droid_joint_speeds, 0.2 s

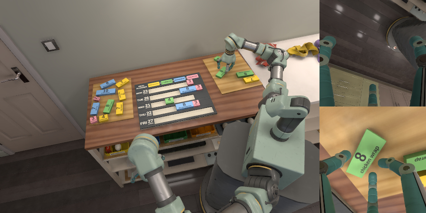R joints 106 94 -93 98 -136 129 -25, 320 -593 52, 0 0 -100, -96 29 0, 48, tips 0 -54 147, 18 10 147, -18 10 146. L joints 139 51 -106 91 -117 145 -107, 424 334 289, 0 0 -100, 0 -100 0, 142, tips 0 82 147, 71 -41 147, -71 -41 147. Torso joints 263. Base. Camera 236 520 1041, 32 -53 -79, -91 -40 -10

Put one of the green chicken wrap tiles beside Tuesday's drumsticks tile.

[-0.05, 0.02, -0.09, 0.02, 0.13, -0.23, 0.15, 0.66, 0.000, 0.000, 0.000, 0.000, 0.000, 0.000, 0.000, 0.000, 0.000, 0.00, 0.00, 0.00, 0.00, 0.00, 0.00, 0.00, 0.00, 0.000, 0.000, 0.000, 0.000, 0.000, 0.000, 0.000, 0.000, 0.000, 0.000, 0.000, 0.000, 0.00]
